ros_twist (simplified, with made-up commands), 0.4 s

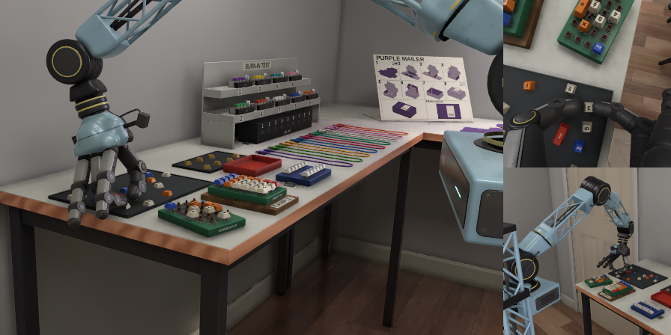R 736 -41 11, -38 1 -93, 9 100 -2, 18, tips 0 -22 158, 30 125 157, 0 19 160, -30 125 157. Camera 286 900 340, 21 -95 -24, -97 -23 4

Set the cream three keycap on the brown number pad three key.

twist: {linear: {x: 0.000, y: 0.000, z: 0.010}, angular: {x: 0.00, y: 0.00, z: 0.02}}
gripper: {position: 0.018}
thumb: {thumb_x: 0.000, thumb_y: 0.000, thumb_z: 0.000}
index: {index_x: 0.000, index_y: 0.000, index_z: 0.000}
middle: {middle_x: 0.000, middle_y: 0.000, middle_z: 0.000}
ring: {ring_x: 0.000, ring_y: 0.000, ring_z: 0.000}
